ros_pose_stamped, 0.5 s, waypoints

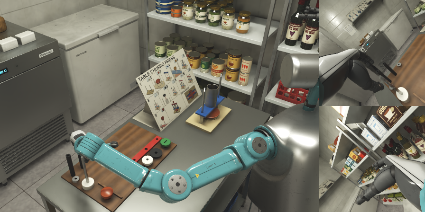R 499 -316 547, 86 50 3, 50 -86 -2, 96, tips 15 -12 123, 21 106 124, 4 106 125. L 401 763 212, 30 7 -95, -93 -20 -31, 69, tips 15 -5 124, 24 -88 125, 7 -88 126. Base. Camera -437 817 991, 74 -33 -59, -41 -91 0
right_pose: {position: {x: 0.4994, y: -0.3163, z: 0.5469}, orientation: {x: -0.674, y: -0.174, z: -0.691, w: 0.194}}
right_gripper: {position: 0.0960}
right_thumb: {thumb_x: 0.0150, thumb_y: -0.0120, thumb_z: 0.1231}
right_index: {index_x: 0.0212, index_y: 0.1056, index_z: 0.1242}
right_middle: {middle_x: 0.0040, middle_y: 0.1063, middle_z: 0.1253}
left_pose: {position: {x: 0.4007, y: 0.7627, z: 0.2118}, orientation: {x: -0.767, y: 0.622, z: -0.096, w: 0.124}}
left_gripper: {position: 0.0687}
left_thumb: {thumb_x: 0.0151, thumb_y: -0.0047, thumb_z: 0.1244}
left_index: {index_x: 0.0242, index_y: -0.0883, index_z: 0.1254}
left_middle: {middle_x: 0.0066, middle_y: -0.0885, middle_z: 0.1258}
base: {forward: 0.0000, left: 0.0000, turn_left: 0.000}

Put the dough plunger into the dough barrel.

right_pose: {position: {x: 0.4993, y: -0.3161, z: 0.5470}, orientation: {x: -0.674, y: -0.172, z: -0.692, w: 0.193}}
left_pose: {position: {x: 0.4005, y: 0.7618, z: 0.1749}, orientation: {x: -0.767, y: 0.622, z: -0.098, w: 0.125}}
left_gripper: {position: 0.0373}
left_thumb: {thumb_x: 0.0152, thumb_y: -0.0214, thumb_z: 0.1245}
left_index: {index_x: 0.0242, index_y: -0.0720, index_z: 0.1255}
left_middle: {middle_x: 0.0066, middle_y: -0.0723, middle_z: 0.1253}
base: {forward: -0.0002, left: 0.0002, turn_left: 0.000}
